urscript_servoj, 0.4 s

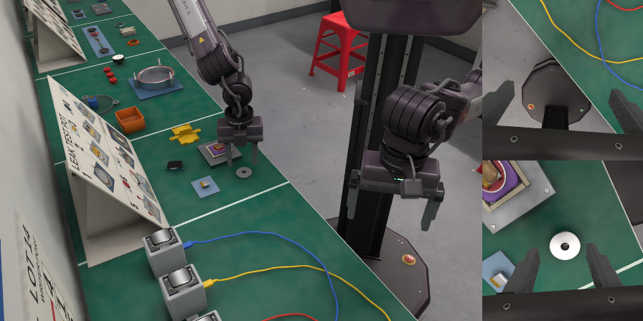R joints -15 88 -48 124 -32 -31 -89, 182 -343 847, 0 0 -100, -28 96 0, 53. L joints 12 -9 -28 98 -5 -113 34, 444 -1 989, 0 0 -100, 0 -100 0, 110. Torso joints 864. Base. Camera 971 -82 1517, -74 -25 -63, -28 96 -5
servoj([-0.2578, 1.5444, -0.8394, 2.1604, -0.5608, -0.5439, -1.5564]) # right
rq_move(131) # right
servoj([0.2025, -0.1506, -0.4947, 1.7158, -0.0887, -1.9661, 0.5959]) # left
rq_move(0) # left
set_torso([0.864])
set_base([0.000, 0.000, 0.0000])

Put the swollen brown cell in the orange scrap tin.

servoj([-0.3198, 1.7848, -0.9875, 2.1933, -0.2739, -0.3991, -1.0287]) # right
rq_move(187) # right
set_base([0.000, 0.000, 0.0001])
